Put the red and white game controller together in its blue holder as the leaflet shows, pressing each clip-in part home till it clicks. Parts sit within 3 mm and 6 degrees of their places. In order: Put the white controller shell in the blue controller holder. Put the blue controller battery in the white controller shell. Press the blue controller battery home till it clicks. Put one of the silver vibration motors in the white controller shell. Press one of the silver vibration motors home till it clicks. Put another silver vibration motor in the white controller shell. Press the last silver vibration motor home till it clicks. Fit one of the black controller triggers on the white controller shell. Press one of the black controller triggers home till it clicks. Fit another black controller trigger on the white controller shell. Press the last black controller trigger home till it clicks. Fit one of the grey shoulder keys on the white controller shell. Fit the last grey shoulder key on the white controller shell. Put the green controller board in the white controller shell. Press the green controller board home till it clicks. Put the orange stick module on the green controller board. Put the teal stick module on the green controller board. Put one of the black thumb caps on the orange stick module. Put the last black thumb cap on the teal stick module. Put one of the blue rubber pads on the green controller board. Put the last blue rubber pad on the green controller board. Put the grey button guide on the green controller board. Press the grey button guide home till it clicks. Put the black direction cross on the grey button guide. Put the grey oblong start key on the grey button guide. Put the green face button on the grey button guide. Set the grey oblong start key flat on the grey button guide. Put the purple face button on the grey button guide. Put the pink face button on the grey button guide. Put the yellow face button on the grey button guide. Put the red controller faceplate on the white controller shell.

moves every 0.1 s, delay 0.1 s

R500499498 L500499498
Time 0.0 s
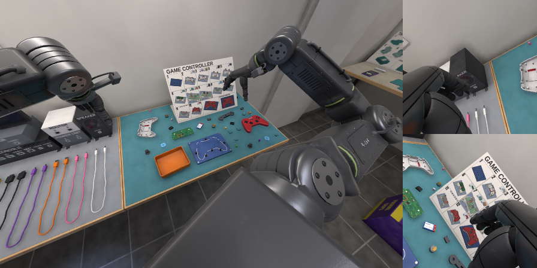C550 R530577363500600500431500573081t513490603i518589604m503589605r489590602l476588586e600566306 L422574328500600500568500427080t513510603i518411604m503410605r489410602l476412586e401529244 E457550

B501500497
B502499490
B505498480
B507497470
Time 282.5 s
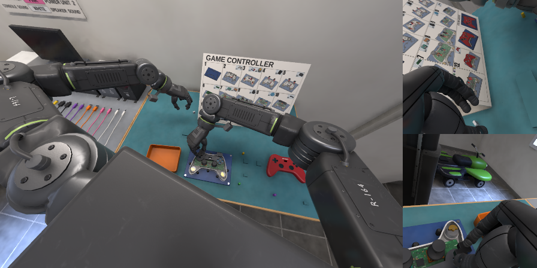C559 R496630301513595473417496445004t513527605i513549606m506537554r492535548l482535544e564574282 L477615351500600500402500480025t512480605i520442605m505442605r492466555l482467550e394554309 E529559

hold
hold
hold
hold
R501501499
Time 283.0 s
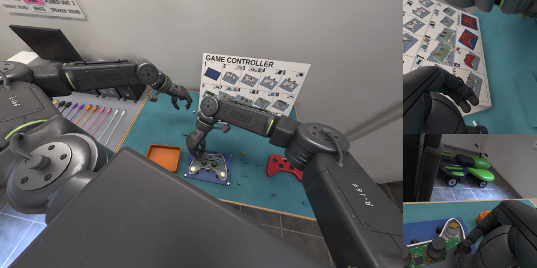C559 R495630301514595473417496445004t513527605i513549606m506537554r492535548l482535544e563575282 L477615351500600500402500480025t512480605i520442605m505442605r492466555l482467550e394554309 E529559

R502503499
R502505499
R501504499
R500503499
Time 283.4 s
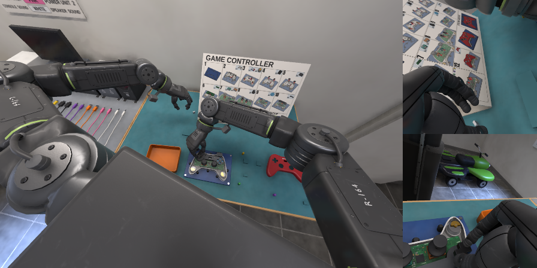C559 R496632302513595473417496445004t513527605i513549606m506537554r492535548l482535544e563576282 L477615351500600500402500480025t512480605i520442605m505442605r492466555l482467550e394554309 E529559

R499502498
R499502498e498498501
R500502498
R501502499t500509498
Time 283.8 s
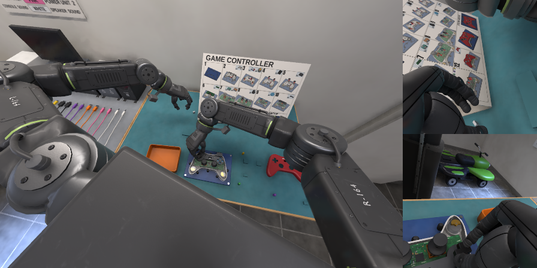C559 R495632301514595474417496445004t514526605i513548606m506537554r492535548l482535544e563575282 L477615351500600500402500480025t512480605i520442605m505442605r492466555l482467550e394554309 E529559

R501503499
R501503499
R500504499
R500499498
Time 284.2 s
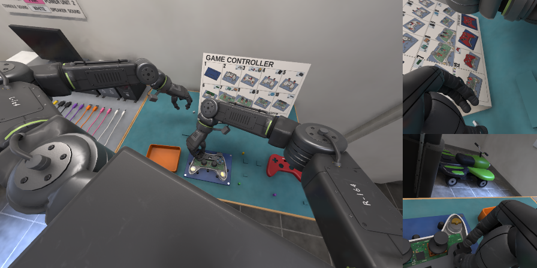C559 R495633302513595474417497445004t514527605i513549606m506537554r492535548l482535544e563575283 L477615351500600500402500480025t512480605i520442605m505442605r492466555l482467550e394554309 E529559

hold
hold
hold
hold
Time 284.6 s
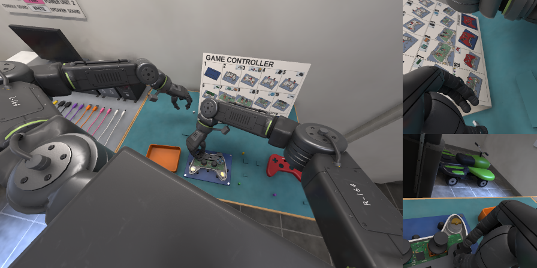C559 R495633301514595474417497445004t513526605i513548606m506537554r492535548l482535544e563575282 L477615351500600500402500480025t512480605i520442605m505442605r492466555l482467550e394554309 E529559

hold
Li500499501
R501500499 Lt500506501i499492502m500506497
Lt500517501i497481501m499516483
Lt500526500i496474499m500521467
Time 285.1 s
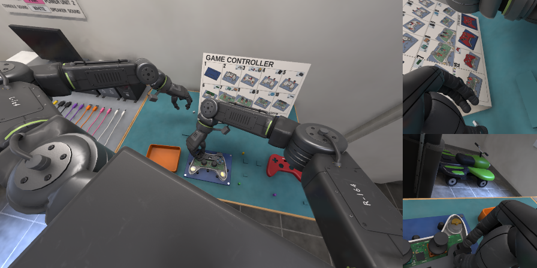C559 R495633302513595474417496445004t513526605i513548606m506537554r492535548l482535544e563576282 L477615351500600500402500480029t512483605i519437607m505446603r492466555l482467550e394554309 E529559

Lt500524498i495478497m501515466
Rt500510497 Lt500516497i495488497
Lm500500489
Lm500499495
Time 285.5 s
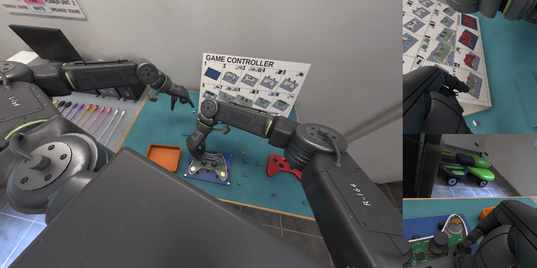C559 R495633302513595474417496445004t513527605i513549606m506537554r492535548l482535544e563576282 L477615351500600500402500480058t512509604i514412604m505464567r492466555l482467550e394554309 E529559

Lm500499497
Rt500505498i501494498 Lt500491501i500505501
R500499499t500501500i500499500 Lt500485501i500510501
Rt500499500i500501500 Lt500485501i500511501
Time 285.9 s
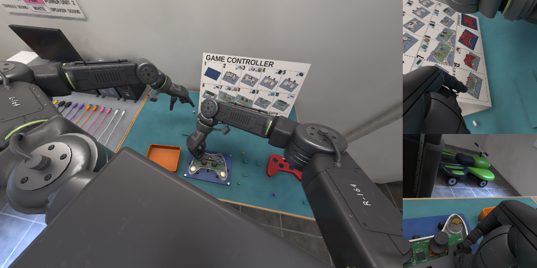C559 R495633302514595474417496445004t513526605i513549606m506537554r492535548l482535544e563576282 L477615351500600500402500480054t512506604i513415605m505463563r492466555l482467550e394554309 E529559

Rt500498500i500502500 Lt500488500i500512500
Rt500498500 Lt500487500i500512500
Rt500497500i500502500 Lt500486500i500512500
Rt500495500i499507499m500499502r500500502l500499502 Lt500488500i500512500
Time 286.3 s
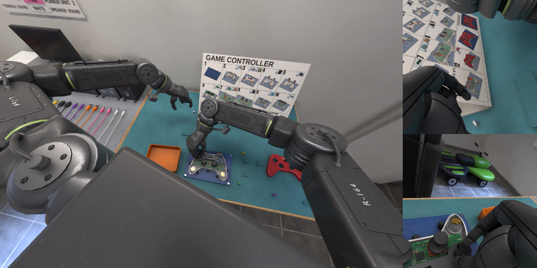C559 R495633302513595474417496445007t513524605i513551606m506537554r492535548l482535544e563576282 L477615351500600500402500480029t512489604i513430605m505463563r492466555l482467550e394554309 E529559

Ri499506499m500498504r500500503l500499503 Lt500492500i500512500
Rt500498499i500503499r500499503l500500503 Lt500502500i500502500
Rm500500505r500498503l501499503 Lt501496499i501506499m500500498r500500499l500500499
Rt500502500r500498503 Lt500498500i500504500m500500499r500500501l500500501
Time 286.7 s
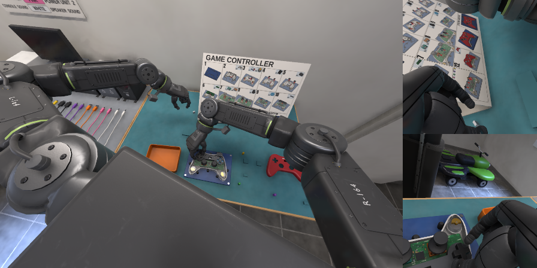C559 R495633302513595474417496445013t513520604i513556605m506536558r492534551l482534547e563575282 L477615351500600500402500480016t512481604i513441605m505463562r492466555l482467550e394554309 E529559

Rt500502500l501499502 Lt500496500m501500500
Rm499500502r500500502 Lt500501500i499500500m500500501r500500501l500500501
Rl500500501 Lt500494499i500505499m500500499r500500499l500500499
Rm500500502l500500501 Lt501500500i500501500m499500500r500500499l501500500
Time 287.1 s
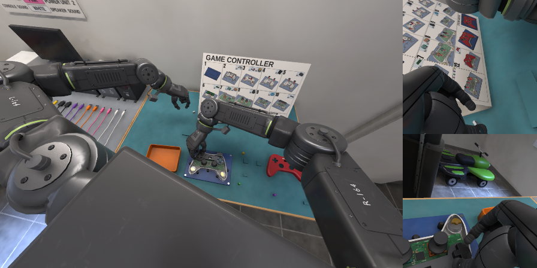C559 R495633302513595474417496445011t513522604i513556605m505536561r492533554l482533549e563576282 L477615351500600500402500480011t513478604i513445605m505463562r492466556l482467550e394554309 E529559

R500499498m500501501r500501501 Lt501496499i501505499m500500499r500500499l501500499
R500497498 L501499500499500500500t500501500i500499500m500500501r500500501l501500500
R501493498 L503499504496499499500t500498500i500502500r500499500
R502486499 L505500508493498498500t500496499i500503499m500500498r500500498l500500498
R503475499500501500500 L507500512490497497500t500496499i500504499
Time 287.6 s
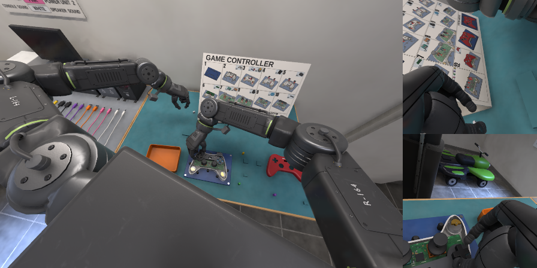C559 R495631302513596474417497445011t513522604i513556605m505537562r492534555l482533550e563575283 L478615352501600498402500480007t513475604i513447605m505464562r492466555l483467550e395554310 E529559

R509465497500504501500e519480500 L509501514488496496500t499502501i499497501m500500501r500500501l500500501
R521457494501509501500e537474495 L509502515486495496500m500500502
R537459491502516501500e555467487 L509504515486495496500
R552469488504523501500e571467474 L508505515486496496500m500500501
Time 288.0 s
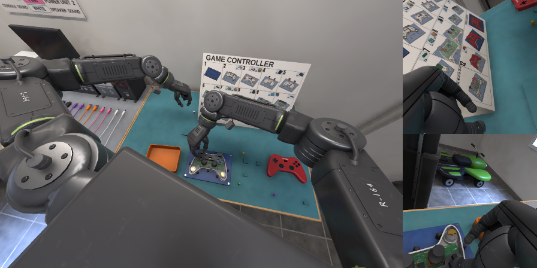C559 R499620301511596474413497450011t513522604i513556605m505537562r492534555l482533550e574567281 L481615357505598483403501475008t513475604i513446606m505464562r492466555l482467550e400555315 E529559

R563481485504528501500e577475461 L508506515486496495500
R569490484504530501500e578485448 L508508514486495495500
R571494483504531501500e573494438 L507510513487495495500
R571497483505531501500e566495431 L506512513487495495500
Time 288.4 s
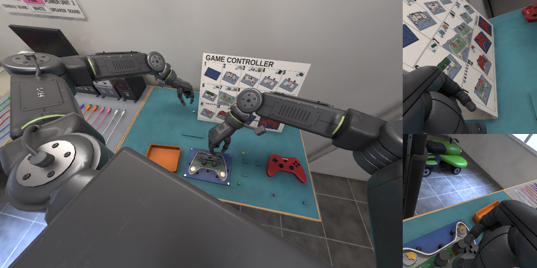C559 R519614297503597477402498478011t513522604i513556605m505537562r492534555l482533550e599560266 L483618361512594468404502471009t512476605i512445606m505464562r492466556l482467550e406557321 E529559

R570497483505531500500 L505513512487496495500
R570497483505531499500 L505515511487496494500
R570497483504531499500 L505517510488496494500
R570498483504531498500 L505518510489496495500
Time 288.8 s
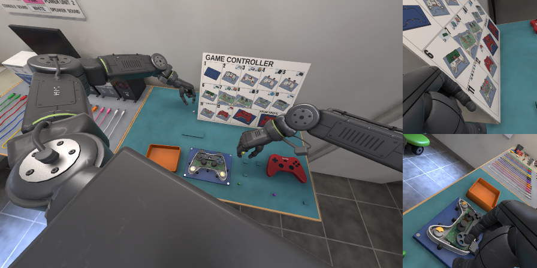C559 R542613292495599484401498514011t513522604i513556605m505537562r492534555l482533550e617558241 L485622366519587454406503466009t512476605i512445606m505464562r492466556l482467550e412561325 E529559

R570498483504531498500e522493422 L504521509490496495500
R570498483504531497500e514491425 L504523507491496496500e520523507
R570498483504531497500e508492429 L503523505493497497500e518524505
R569497484503531496500 L501520502e513521503
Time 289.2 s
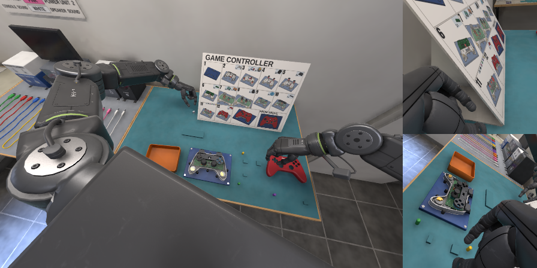C559 R565613288493599491412498548011t513522604i513556605m505537562r492534555l482533550e623556215 L486629369526580445408503462009t512476605i512445606m505464562r492466556l482467550e418568328 E529559

R569497484503531496500 L500515501498499499500e509515501
R568497484503531495500 L500508500
R566498485503530495500
R562499486502528495500
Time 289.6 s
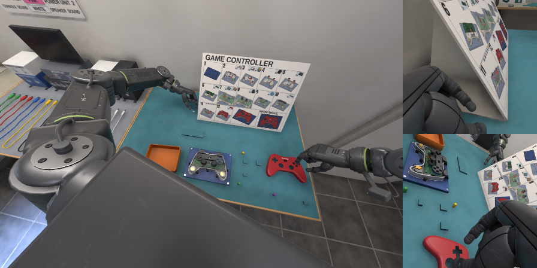C559 R587612283494600497435499576011t513522604i513556605m505537562r492534555l482533550e622554195 L487634369527577443408503460009t512476605i512445606m505464562r492466556l482467550e420571328 E529559

R555501488501524496500
R545503490501520496500
R534506492501515497500
R522507494501510497500
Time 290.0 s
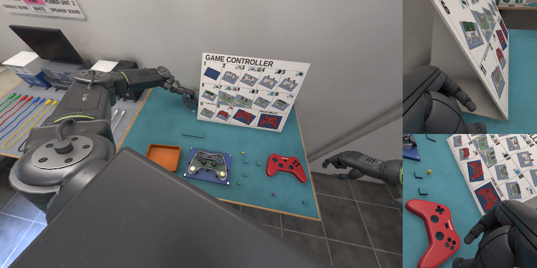C559 R605612280498600500457500590011t513522604i513556605m505537562r492534555l482533550e619554186 L487634369527578443408503460009t512476605i512445606m505464562r492466556l482467550e420571328 E529559

R512507496500506498500
R505505498
hold
hold
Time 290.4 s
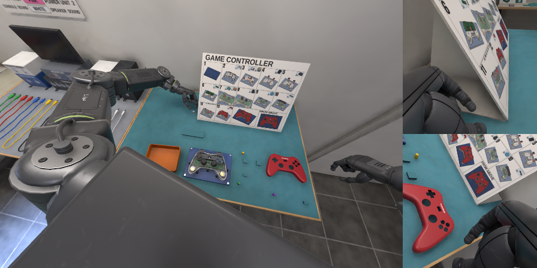C559 R610614279500600500464500593011t513522604i513556605m505537562r492534555l482533550e619555185 L487634369527578443408503460009t512476605i512445606m505464562r492466556l482467550e420571328 E529559

hold
hold
hold
L500499498
R499499500
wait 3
L501504498
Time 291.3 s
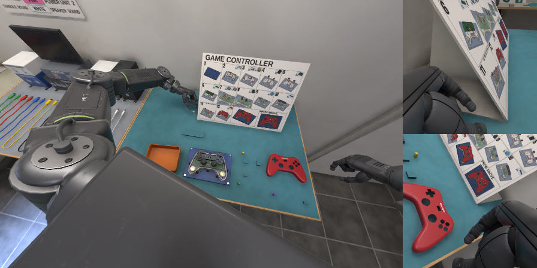C559 R609615279500600500464500593011t513522604i513556605m505537562r492534555l482533550e619555186 L487634369527578443408503460009t512476605i512445606m505464562r492466556l482467550e420571328 E529559

L501508498
L501514498e506514499
L501517499e507516497
L501516499e507516497
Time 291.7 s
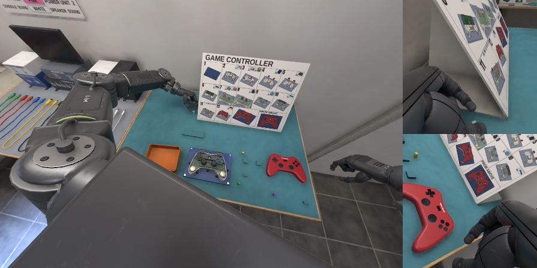C559 R609615279500600500464500593011t513522604i513556605m505537562r492534555l482533550e619555186 L487638369527578443408503460009t512476605i512445606m505464562r492466556l482467550e421574328 E529559

L500512499e506513498
hold
hold
hold
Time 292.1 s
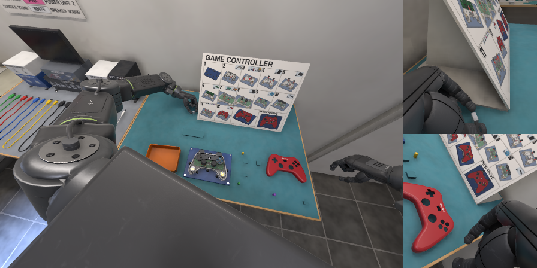C559 R609615279500600500464500593011t513522604i513556605m505537562r492534555l482533550e619555186 L487641369527578443408503460009t512476605i512445606m505464562r492466556l482467550e422578327 E529559

hold
Lt500496500i500504500
L499499499500501499500t500494500i501507500
Lt500494500
Lt500494500i501507500
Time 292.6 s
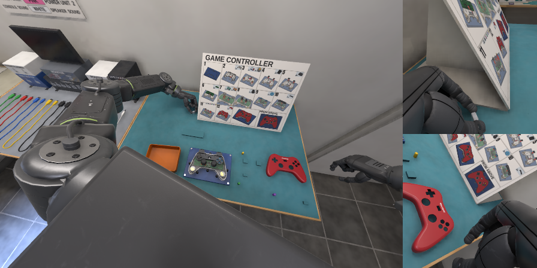C559 R609615279500600500464500593011t513522604i513556605m505537562r492534555l482533550e619555186 L487641369527577443408504461003t512472605i513450606m505464562r492466556l482467550e423578327 E529559

Lt501497499i501505499
Lt501492497i502509496m500500498r500500498l500500498
Lt501490496i502511495m500500497
L500500499r500500497
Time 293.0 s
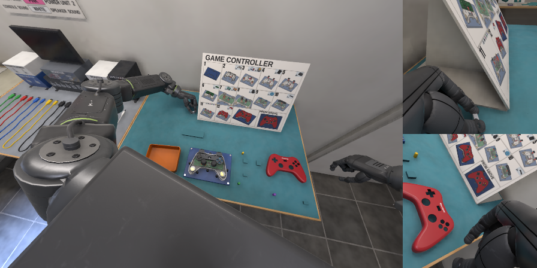C559 R609615279500600500464500593011t513522604i513556605m505537562r492534555l482533550e619555186 L487641369527577443408504461001t513472605i514452606m505464561r492466554l482467549e423578327 E529559

Lt501486496i501512496m500500497l501500498
Lt501487497m500500497r500500498
hold
Li502513496m500500497r500500498l500500498
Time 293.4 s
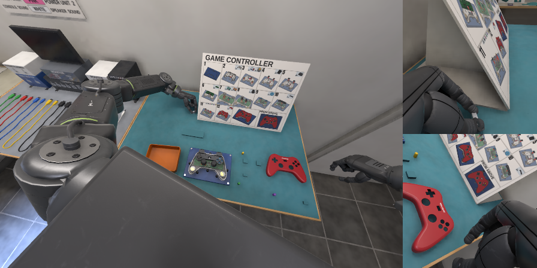C559 R609615279500600500464500593011t513522604i513556605m505537562r492534555l482533550e619555186 L487641369527577443408504461001t512471605i513451606m505464557r492466552l483467547e423578327 E529559

L499498500
L499495500
L499486499m500500498r500500498l500500498
L500474497
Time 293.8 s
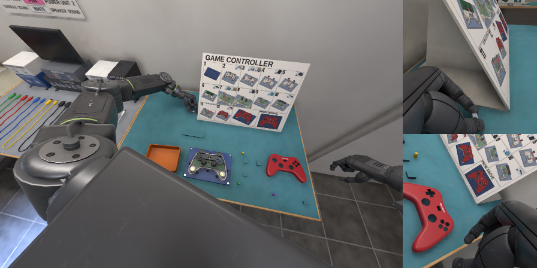C559 R609615279500600500464500593011t513522604i513556605m505537562r492534555l482533550e619555186 L487640369527577443408504461001t512471605i513451606m505463555r492466550l482467545e422577327 E529559

L499463491
L496456481500501500500t502488496m500499499r500499498l500499499
L497459467500503500500
L501468451500507500500
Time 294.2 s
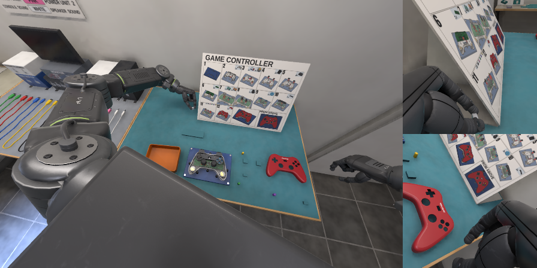C559 R609615279500600500464500593011t513522604i513556605m505537562r492534555l482533550e619555186 L487626362526578443407504463001t512471605i513451606m506462553r492465548l482466543e413570324 E529559

L509479437500511500500
L517488429499515500500m500500499r499499499l500499499e483488490
L524494425499518499500
L528497424499519499500
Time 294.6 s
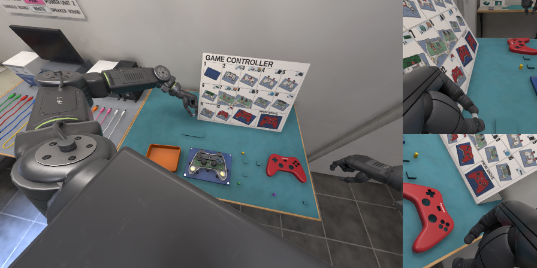C559 R610615279500600500464500593011t513522604i513556605m505537562r492534555l482533550e619555186 L491622343518578440403503475001t512471605i513451606m506462553r492465547l482465543e406566321 E529559

L529499424499520500500
L529499424499520500500
L528501428499519500500
L526505433499517500500
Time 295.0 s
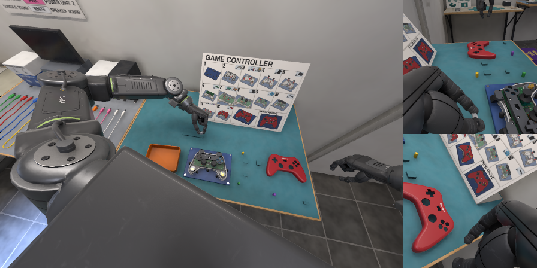C559 R610615279500600500464500593011t513522604i513556605m505537562r492534555l482533550e619555186 L500622319504578437400503497001t512471605i513451606m506462553r491465547l482465543e409568322 E529559

L522511445499515500500e524512513
L516518458499511500500
L510521472500507500500
L505519484500504500500
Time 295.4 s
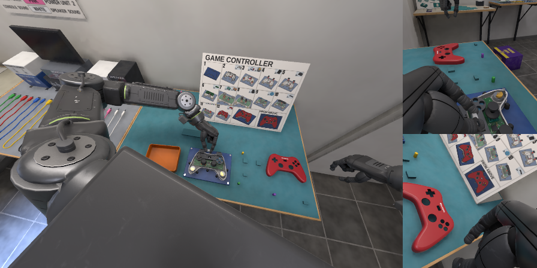C559 R609615279500600500464500593011t513522604i513556605m505537562r492534555l482533550e619555186 L506627303495577437401503511001t512471605i513451606m506462553r491465547l482465543e416572326 E529559

L501514492
L500507497
hold
hold
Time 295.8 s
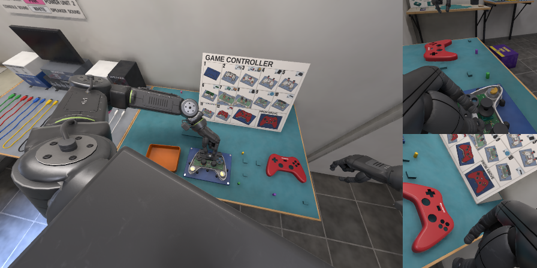C559 R609615279500600500464500593011t513522604i513556605m505537562r492534555l482533550e619555186 L507630302494577437401503513001t512471605i513451606m506462553r491465547l482465543e417574326 E529559

hold
L499500500
L499502500
L499504501500499500500
L500504500
hold
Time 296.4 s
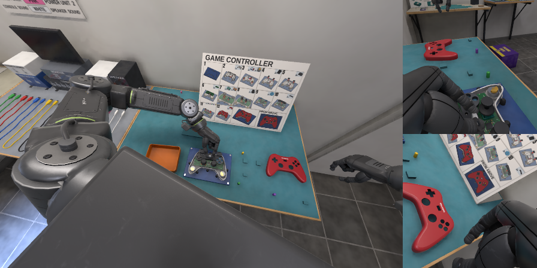C559 R609615279500600500464500593011t513522604i513556605m505537562r492534555l482533550e619555186 L507631302494577437401503513001t512471605i513451606m506462553r491465547l482465543e417574326 E529559

L501502499
L501502499
L500502499
L499503499
